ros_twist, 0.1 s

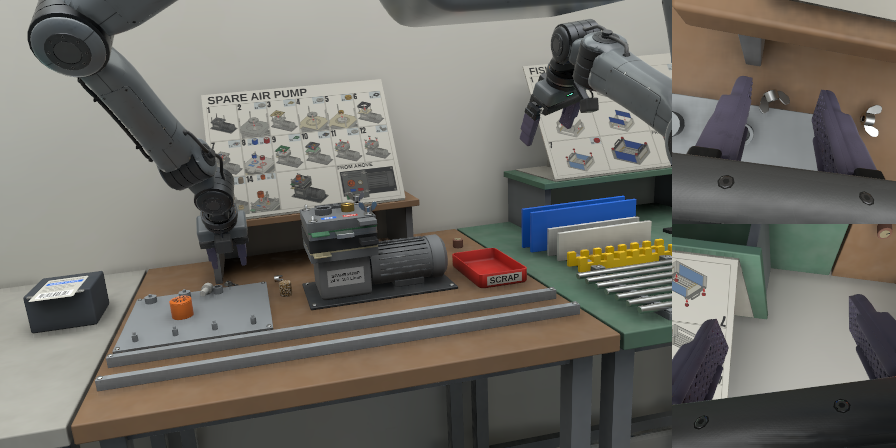R 416 -288 1135, 60 -8 -79, -17 96 -23, 94. L 485 396 928, 59 -1 -81, -1 -100 1, 48. Base. Camera -669 340 1268, 96 -15 -24, -17 -98 -9

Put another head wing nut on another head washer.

right_twist: {linear: {x: 0.000, y: 0.000, z: 0.000}, angular: {x: 0.00, y: 0.00, z: 0.00}}
right_gripper: {position: 0.094}
left_twist: {linear: {x: 0.002, y: 0.000, z: -0.005}, angular: {x: 0.02, y: 0.02, z: 0.04}}
left_gripper: {position: 0.048}
cmd_vel: {linear: {x: 0.000, y: 0.000}, angular: {z: 0.00}}
